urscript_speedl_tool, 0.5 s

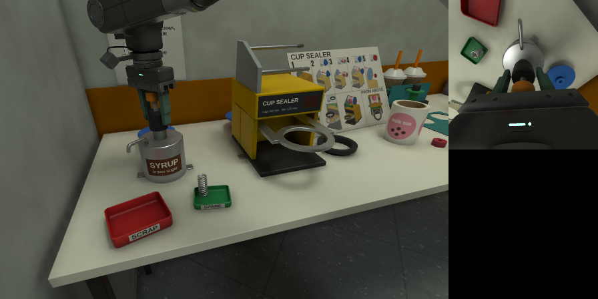R -171 210 561, 0 100 0, -83 0 55, 55. Camera 372, -1 48 88, 100 2 0

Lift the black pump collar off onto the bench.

speedl(in_tool([0.000, -0.002, 0.000, 0.01, 0.00, 2.08]), a=5)
rq_move(127)
